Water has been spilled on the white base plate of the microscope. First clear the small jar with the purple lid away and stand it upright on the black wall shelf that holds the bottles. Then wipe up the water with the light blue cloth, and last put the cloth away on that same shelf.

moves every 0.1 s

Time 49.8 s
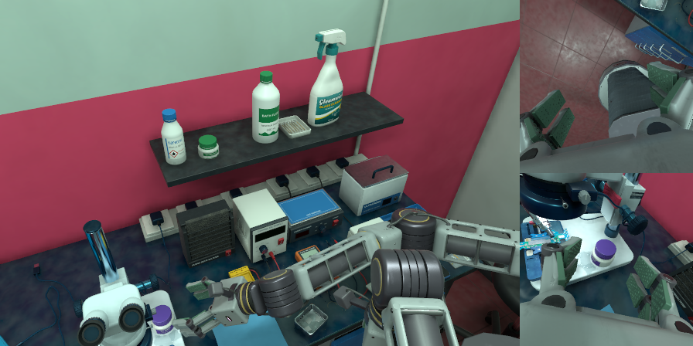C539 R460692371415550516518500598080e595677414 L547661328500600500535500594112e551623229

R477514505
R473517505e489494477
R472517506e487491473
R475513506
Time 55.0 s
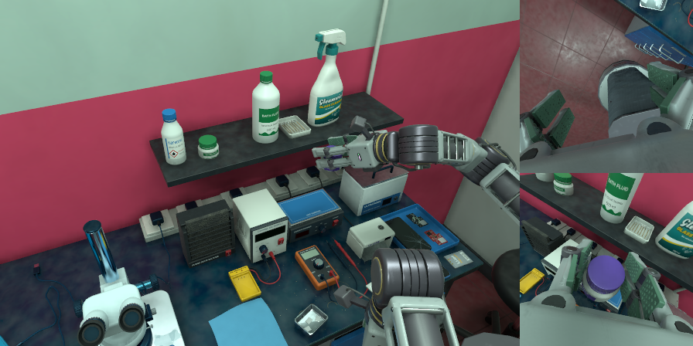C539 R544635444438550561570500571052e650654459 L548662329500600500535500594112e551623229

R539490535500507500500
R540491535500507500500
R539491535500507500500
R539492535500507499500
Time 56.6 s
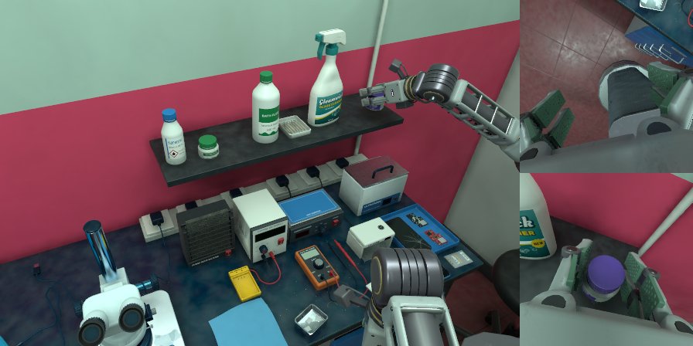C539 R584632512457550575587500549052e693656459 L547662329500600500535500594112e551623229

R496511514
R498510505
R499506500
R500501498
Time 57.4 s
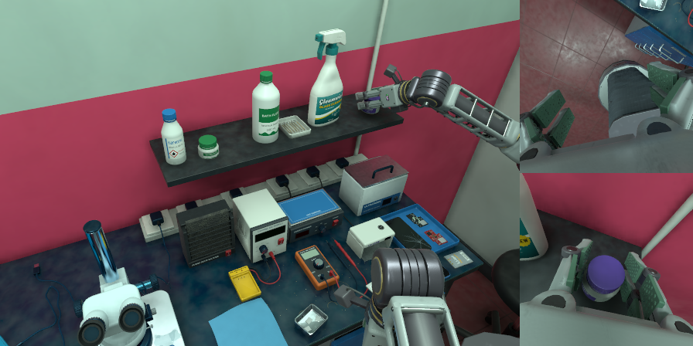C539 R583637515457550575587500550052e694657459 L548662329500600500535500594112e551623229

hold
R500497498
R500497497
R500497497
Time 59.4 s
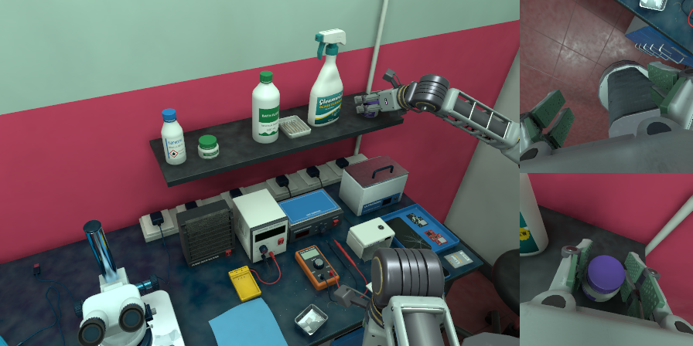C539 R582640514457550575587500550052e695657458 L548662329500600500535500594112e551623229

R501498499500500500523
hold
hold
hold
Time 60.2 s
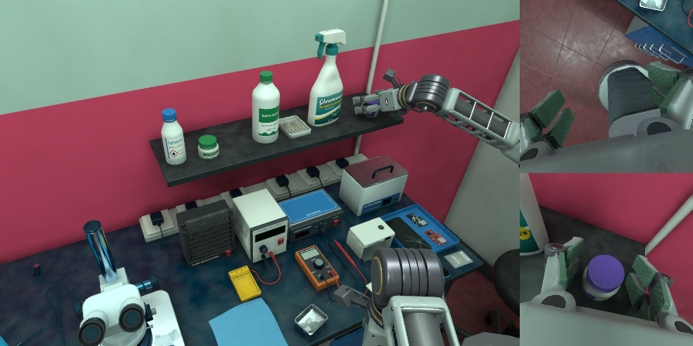C539 R583639514457550575587500550075e696657458 L548662329500600500535500594112e551623229

R507487488
R510481483
R513475476
R515471470
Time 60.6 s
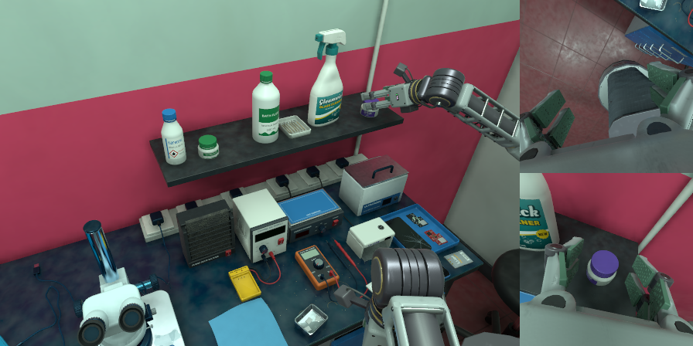C539 R587631506457550575587500550075e697656458 L548662329500600500535500594112e551623229

R513473464499499499500
R507480460497497498497
R498490457496495497500
R490499455495494496500
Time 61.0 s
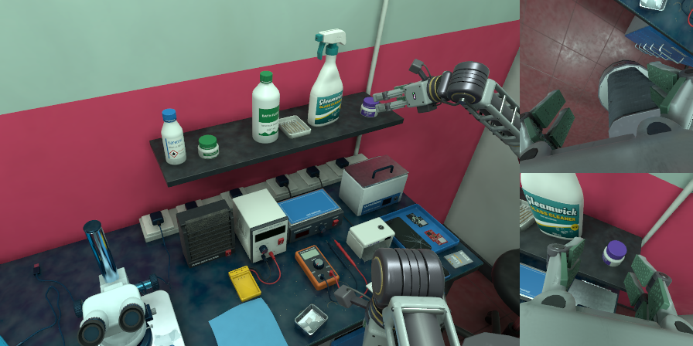C539 R589625488455554571584499554072e694655459 L548662329500600500535500594112e551623229

R485506453493493495500
R481510451492492495500
R478513452493492495500
R476515454494492495497
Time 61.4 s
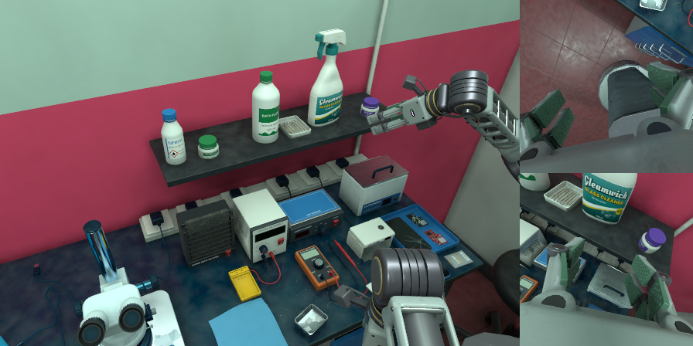C539 R581630468452564559577499564072e683655461 L548662329500600500535500594112e551623229

R472516457495491495500e469497502
R469517460495491495496e468499502
R468518462496492495500
R467519464497492495500
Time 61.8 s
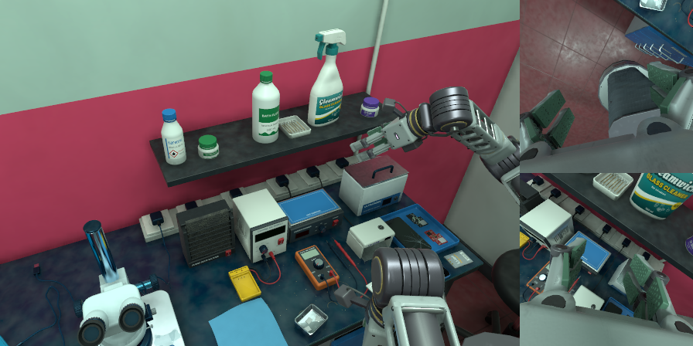C539 R567638451450572549568498573068e669655462 L548661329500600500535500594112e551623229

R466519465497492495500
R466519465497492496500
R466519464497492496497
R467518464497492496500
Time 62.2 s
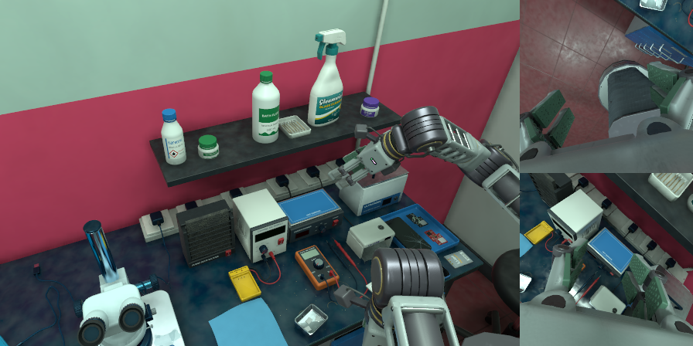C539 R551648436451577539559497581065e653657460 L548662329500600500535500594112e551623229

R467518464497491496500
R467519464497491495500
R466519464497492495500
R466519464497492496500
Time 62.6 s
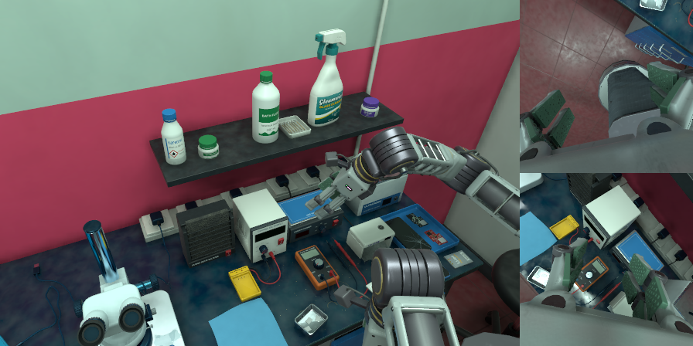C539 R536656420453583529548496588065e636658454 L548662329500600500535500594112e551623229

R467519465497492496497
R467519465497492496500
R467518465497492496500
R467518464497491496500
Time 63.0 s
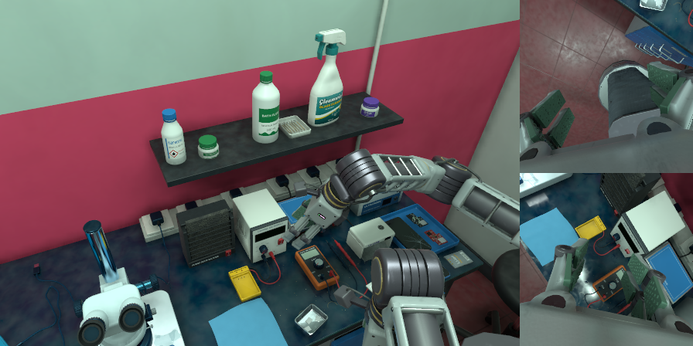C539 R521666405456588520537497593062e621660446 L548662329500600500535500594112e551623229

R468518465497491497500
R468519466498492496500
R468521467498492496500
R469524468497492496497
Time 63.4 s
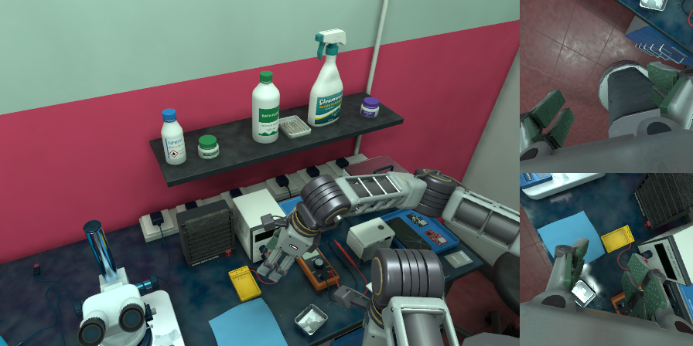C539 R508674391460591512526498597062e608661435 L547662329500600500535500594112e551623229

R471527471498493495497
R472531473498493494500
R473533476498493494500
R474534478499494495500
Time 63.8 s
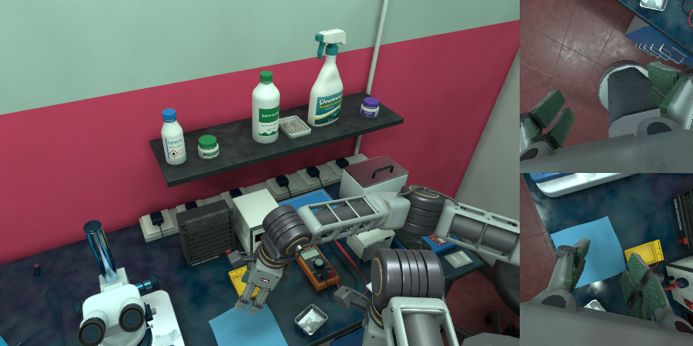C539 R493690378469595505514499599059e598663422 L547662328500600500535500594112e551623229

R479534482499495496500
R485534486499496497500
R491529493500498498500
R497524498500499499500
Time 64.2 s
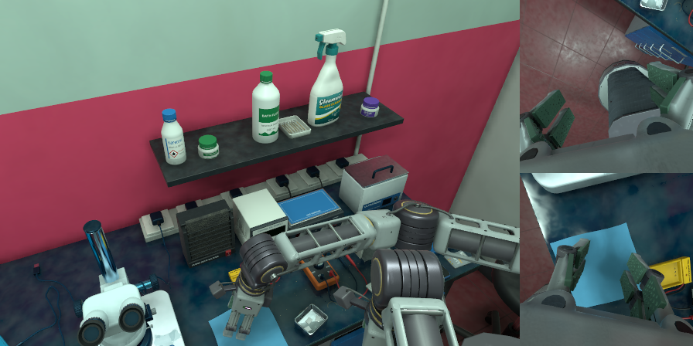C539 R487704372475597503509499600059e592667411 L547662328500600500535500594112e551623229

R500516500
R501509501
R501503501
hold
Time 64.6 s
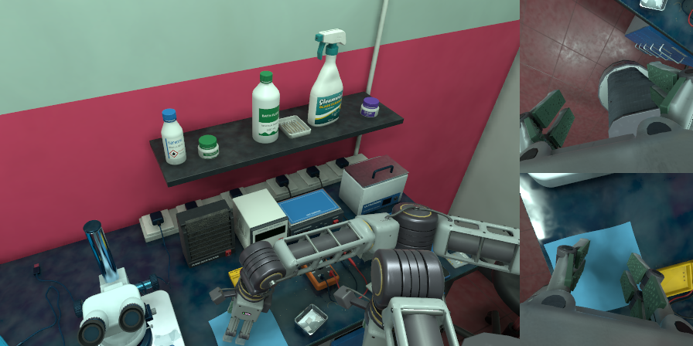C539 R487708372474597503509500600059e592669411 L547662328500600500535500594112e551623229

R501499500
hold
hold
hold
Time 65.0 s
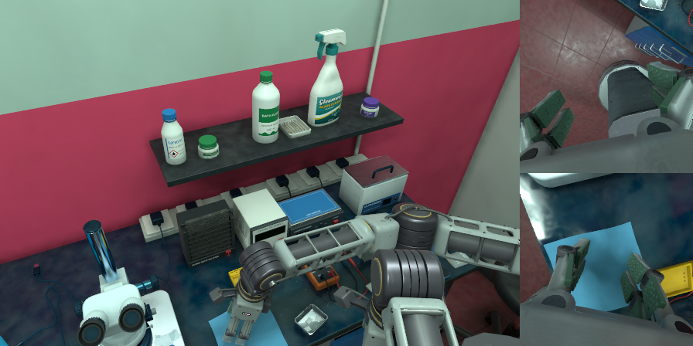C539 R487709372474597503509500600059e592669411 L547662328500600500535500594112e551623229

R502498501
R502498502
hold
hold
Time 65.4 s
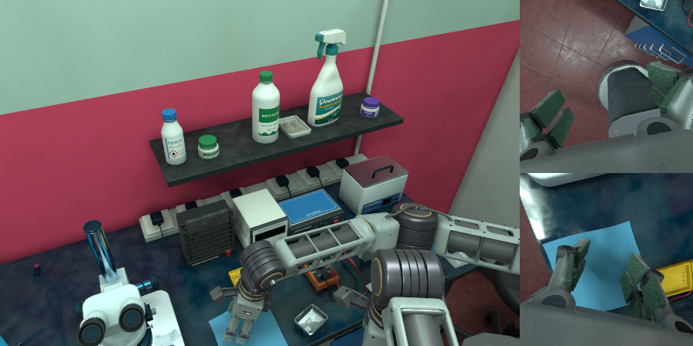C539 R487709373474597503509500600059e593669412 L547662328500600500535500594112e551623229

hold
R501500500
R501502500
R502504500
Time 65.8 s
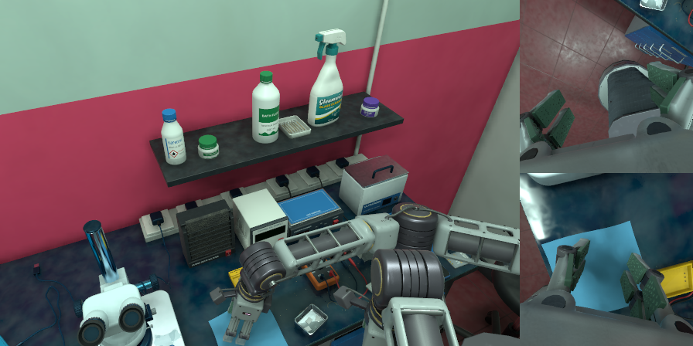C539 R487710373474597503509500600059e593670412 L547662328500600500535500594112e551623229

R502504500
R501504501
R501504501e500507497
R501504500
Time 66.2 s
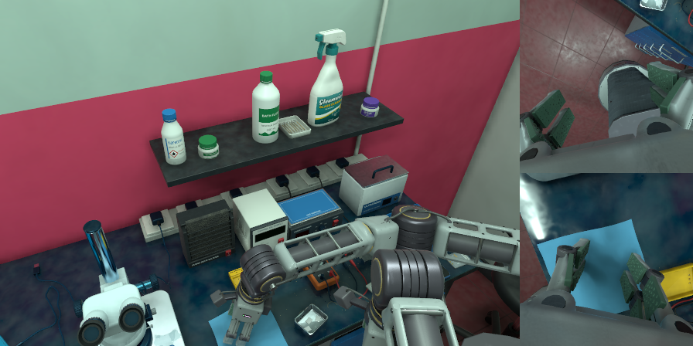C539 R487712373474597503509500600059e593671412 L547662328500600500535500594112e551623229

R502504500
R501503500
R501504500
R501504500
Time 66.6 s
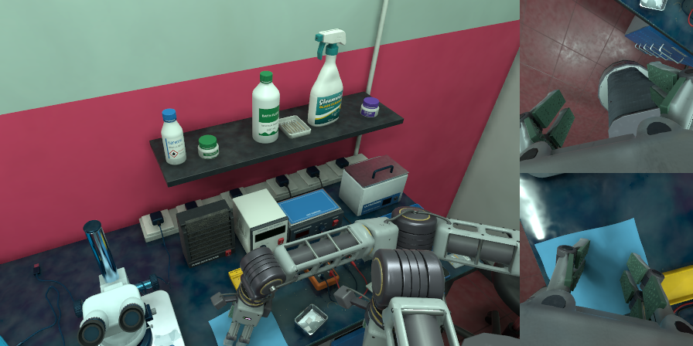C539 R487714373474597502509500600059e593673412 L548661328500600500535500594112e551623229

R501498501
hold
hold
hold
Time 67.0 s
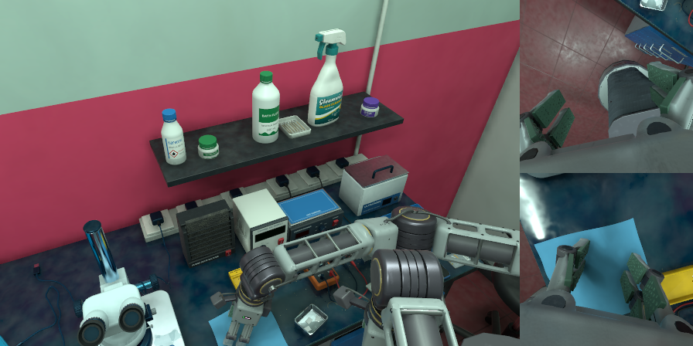C539 R487714373474597502509500600059e593673412 L547662328500600500535500594112e551623229

hold
hold
R502499500500500500460
R502499500500500500460
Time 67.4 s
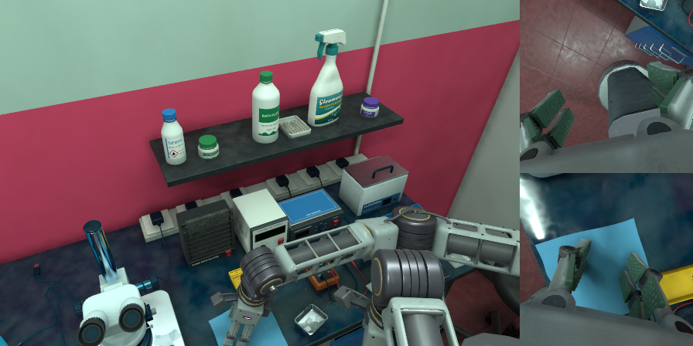C539 R487713373474597502509500600050e593673412 L547662328500600500535500594112e551623229

R501499500500500500460
R501500501500500500490
R501501501500500500490
R501501501500500500492
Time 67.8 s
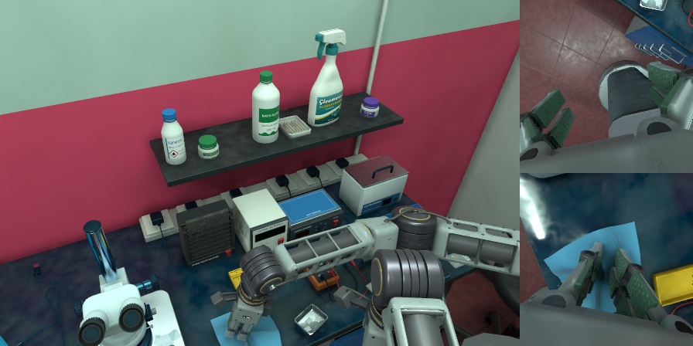C539 R487713373474597502509500600014e593672412 L547662328500600500535500594112e551623229

R501502500500500501490
R501501500501500501495
hold
R501502500500500500495
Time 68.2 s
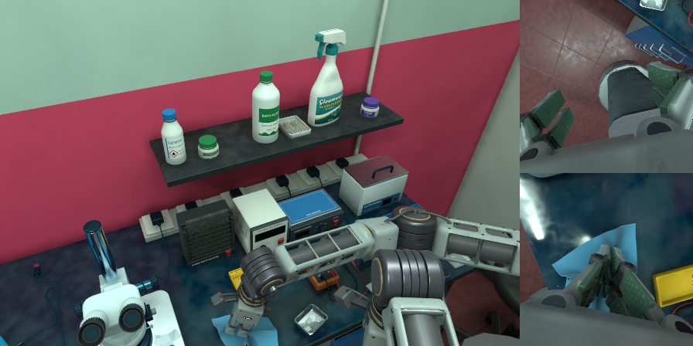C539 R487714373474596503509500600002e593673412 L547662328500600500535500594112e551623229

hold
hold
hold
hold
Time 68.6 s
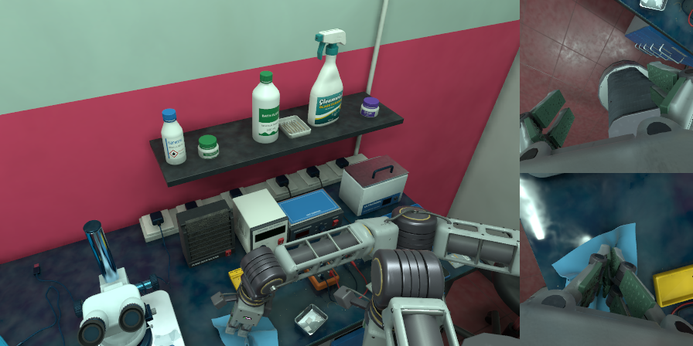C539 R487714373474597502509500600003e593673412 L547662328500600500535500594112e551623229

R501496500
R500490500
R498479499
R498469498
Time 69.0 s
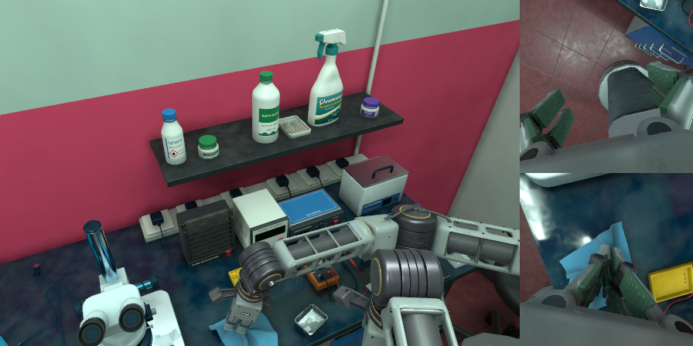C539 R486708373474597503509500600003e592670411 L547662329500600500535500594112e551623229

R497463498500499501500
R495463498500499503500
R492469498500499507500
R489476498500499511500
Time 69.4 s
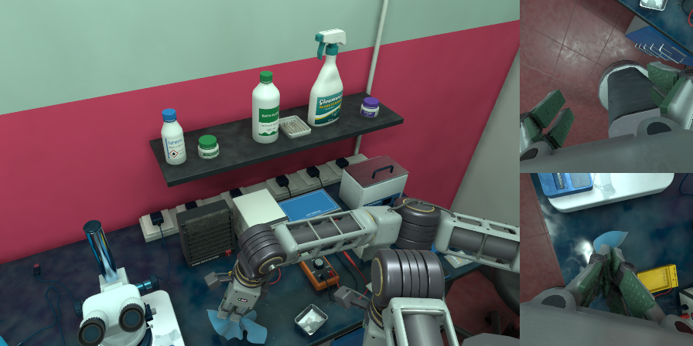C539 R483694372467594502508500600003e591663410 L547662328500600500535500594112e551623229

R486484498500498514500
R485489498501497516500
R485492498501497517500
R484492498500497518500
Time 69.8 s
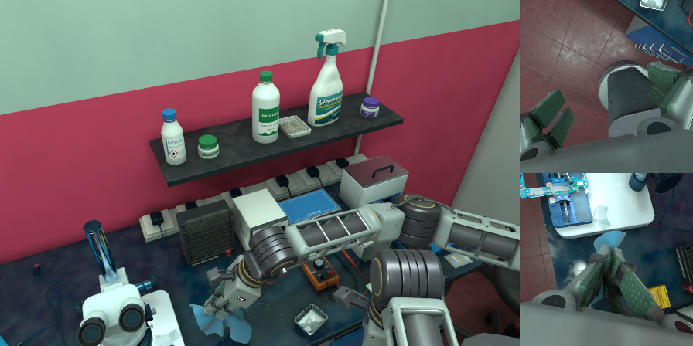C539 R475690370445584501504501600003e593665414 L547662328500600500535500594112e551623229

R484492498500497518500e506514509
R484491498500497518500
R485492498500497518500
R485492498501497518500
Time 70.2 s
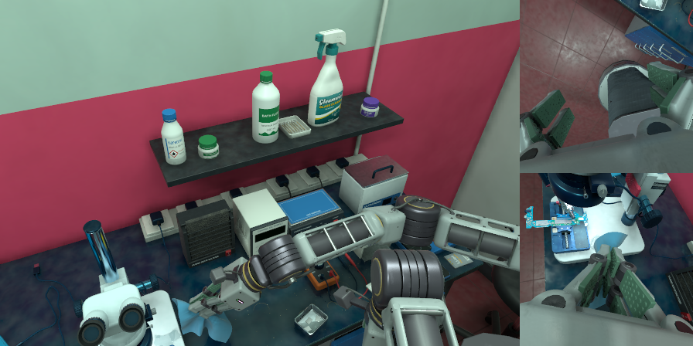C539 R468686369425566498499501600003e596670419 L547662328500600500535500594112e551623229

R483497499501497516500
R480502500500497513500
R477510502500498509500
R476516503500499505500
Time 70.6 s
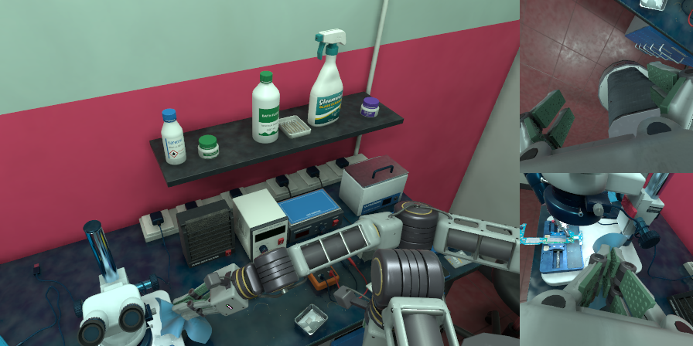C539 R460688369415553496495500600003e596674418 L547662329500600500535500594112e551623229

R479520502
R483521501500500501500
R488519498
R492517496
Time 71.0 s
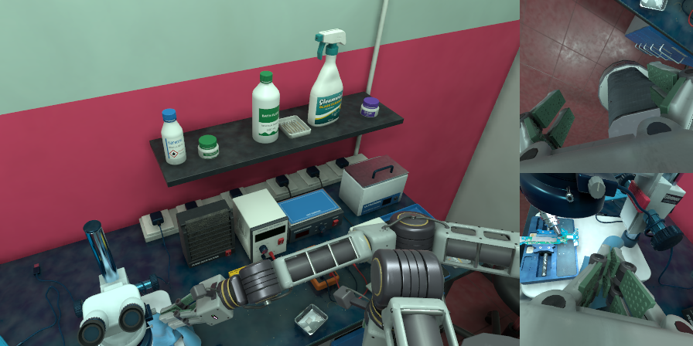C539 R450698369414552495495500600003e593676411 L547662328500600500535500594112e551623229

R495515495
R497512496
R499508496
R500504498
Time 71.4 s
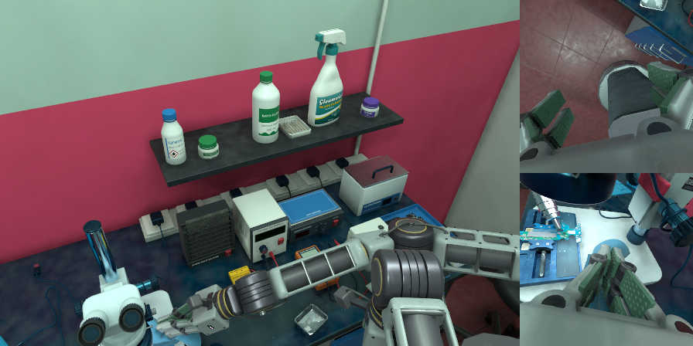C539 R449703367414552496495500600003e592678407 L547662328500600500535500594112e551623229

R500501499
hold
hold
hold
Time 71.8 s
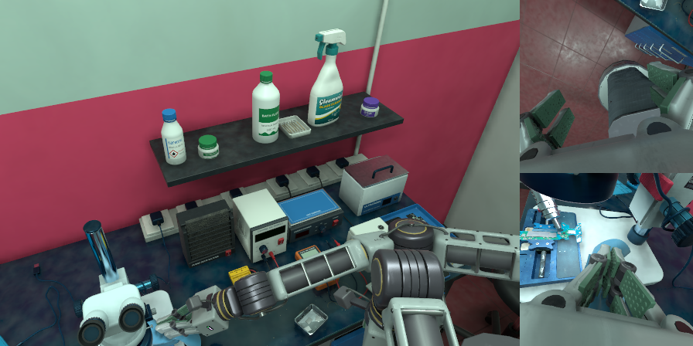C539 R448704367414552496495500600003e592678406 L547662328500600500535500594112e551623229

hold
R501499500
R499499499
R495499497
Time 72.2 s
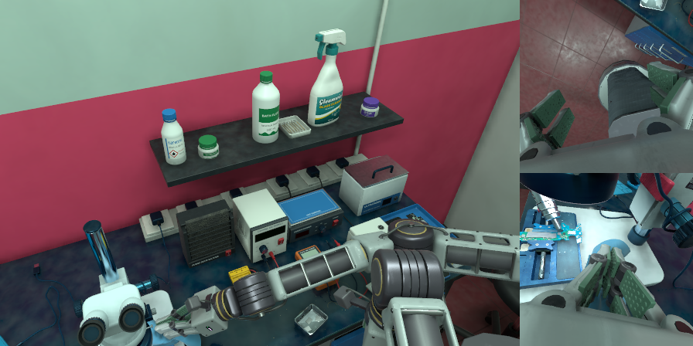C539 R448704367414552496495500600003e591678406 L547662328500600500535500594112e551623229

R492499494
R490499493
R489499492
R489498494
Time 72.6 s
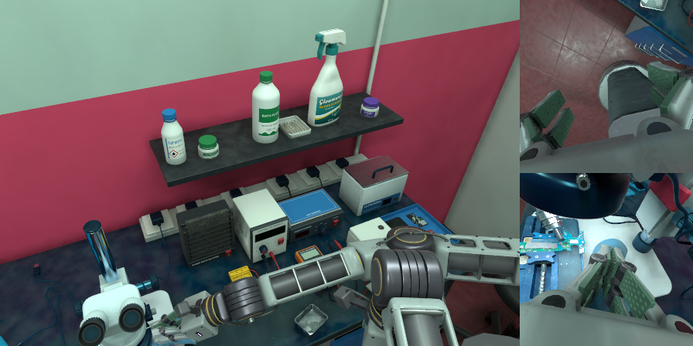C539 R442704364415552496495500600003e588676398 L547662328500600500535500594112e551623229

R490498496
R492499501
R494499507
R498499511
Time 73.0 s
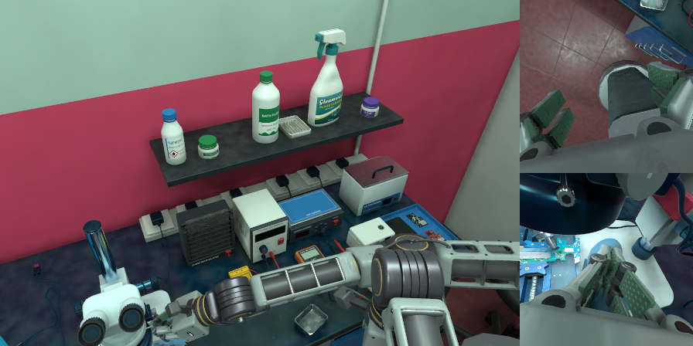C539 R438704365415552496495500600003e586674390 L547662328500600500535500594112e551623229

R504499511
R509499510
R513500509
R515500507
